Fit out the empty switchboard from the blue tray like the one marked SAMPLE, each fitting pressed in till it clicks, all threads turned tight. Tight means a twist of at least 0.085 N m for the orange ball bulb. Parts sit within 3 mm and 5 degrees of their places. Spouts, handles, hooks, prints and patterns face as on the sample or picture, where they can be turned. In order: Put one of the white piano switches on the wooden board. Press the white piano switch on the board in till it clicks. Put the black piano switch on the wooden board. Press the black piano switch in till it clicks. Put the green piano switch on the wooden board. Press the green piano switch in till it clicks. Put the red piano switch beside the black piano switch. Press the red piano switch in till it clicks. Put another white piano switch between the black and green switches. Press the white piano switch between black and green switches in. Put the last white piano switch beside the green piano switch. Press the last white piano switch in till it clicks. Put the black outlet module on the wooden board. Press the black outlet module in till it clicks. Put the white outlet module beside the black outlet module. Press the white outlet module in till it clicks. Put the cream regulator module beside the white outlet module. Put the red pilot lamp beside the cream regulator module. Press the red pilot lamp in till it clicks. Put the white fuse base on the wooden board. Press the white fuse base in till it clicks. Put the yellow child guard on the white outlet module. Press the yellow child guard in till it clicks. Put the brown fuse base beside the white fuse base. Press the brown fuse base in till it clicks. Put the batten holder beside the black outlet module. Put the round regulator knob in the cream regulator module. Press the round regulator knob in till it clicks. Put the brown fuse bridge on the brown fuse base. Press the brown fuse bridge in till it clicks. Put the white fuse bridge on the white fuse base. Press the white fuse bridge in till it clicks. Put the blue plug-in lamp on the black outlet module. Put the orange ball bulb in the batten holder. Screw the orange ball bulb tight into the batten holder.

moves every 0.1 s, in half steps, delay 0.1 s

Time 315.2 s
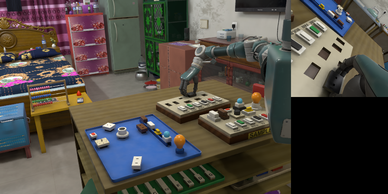C519 R553617589500600500411500454044t515517624i524576626m506576626r490543556l478542551e616554536

R478470480r500498507l501498506
R462484471r500500504l501500504
R462502471r500501503l500500503
R473512478r500500502l500500502
R489524487
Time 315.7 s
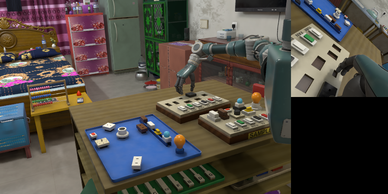C519 R546612585500600500411500454055t515511624i524582626m507582626r490542563l478540557e617554536

R498532494
R504540499r500499501l500500501
R505550502r500499501
R506550504t501504501r500499501
Rr500500501l501499501
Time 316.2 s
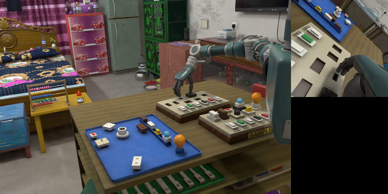C519 R544615583500600502411501454058t515508624i524582626m507582626r490541565l478540558e615554536

R507548502r500500501
Rt500505502
hold
R506522500t500506502
R506478498
